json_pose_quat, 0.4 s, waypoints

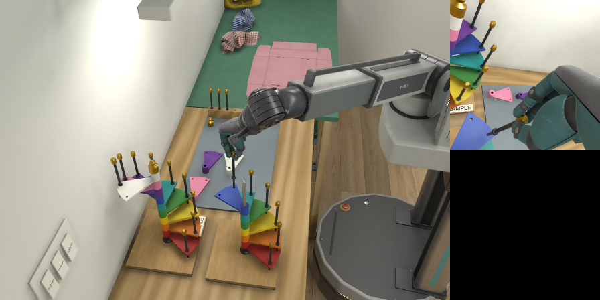R 544 529 1153, -2 2 -100, 81 -58 -3, 4, tips 15 38 122, 24 55 121, 6 58 123, -8 29 64, -17 31 56. Base. Camera 290 1380 1966, 23 -71 -67, -96 -27 -4
{"arm": {"position": [0.544, 0.529, 1.153], "rotation": [0.012, -0.889, -0.459, 0.005], "gripper": 0.004, "thumb": [0.015, 0.038, 0.122], "index": [0.024, 0.055, 0.121], "middle": [0.006, 0.058, 0.123], "ring": [-0.008, 0.029, 0.064], "little": [-0.017, 0.031, 0.056]}, "base": [0.000, 0.000, 0.000]}

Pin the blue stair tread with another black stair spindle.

{"arm": {"position": [0.546, 0.523, 1.145], "gripper": 0.000, "thumb": [0.015, 0.049, 0.118], "index": [0.023, 0.051, 0.120], "middle": [0.006, 0.051, 0.120], "ring": [-0.008, 0.029, 0.063], "little": [-0.016, 0.031, 0.057]}}
